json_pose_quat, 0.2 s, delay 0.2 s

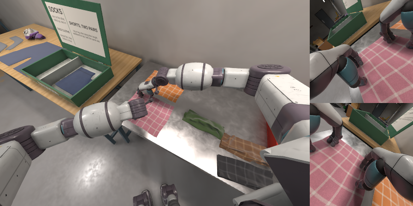R 686 -81 21, 0 1 -100, 60 80 1, 50, tips 21 23 153, 30 93 154, 6 93 155. L 557 46 21, 1 1 -100, -80 -60 -1, 50, tips 21 -23 153, 30 -93 155, 6 -93 155. Base. Head -14 54. Camera 162 -18 673, 56 -14 -81, -25 -97 0
{"right": {"position": [0.686, -0.081, 0.021], "rotation": [0.001, -0.316, -0.949, -0.006], "gripper": 0.050, "thumb": [0.021, 0.023, 0.153], "index": [0.030, 0.093, 0.154], "middle": [0.006, 0.093, 0.155]}, "left": {"position": [0.557, 0.046, 0.021], "rotation": [0.005, -0.895, 0.446, -0.002], "gripper": 0.050, "thumb": [0.021, -0.023, 0.153], "index": [0.030, -0.093, 0.155], "middle": [0.006, -0.093, 0.155]}, "base": [0.000, 0.000, 0.000], "head": [-0.250, 0.951]}

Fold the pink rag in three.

{"right": {"position": [0.686, -0.081, 0.017], "gripper": 0.044, "thumb": [0.022, 0.029, 0.153], "index": [0.030, 0.090, 0.154], "middle": [0.006, 0.092, 0.155]}, "left": {"position": [0.557, 0.046, 0.018], "rotation": [0.006, -0.895, 0.445, -0.002], "gripper": 0.043, "thumb": [0.022, -0.030, 0.152], "index": [0.030, -0.089, 0.154], "middle": [0.006, -0.091, 0.155]}, "head": [-0.248, 0.951]}
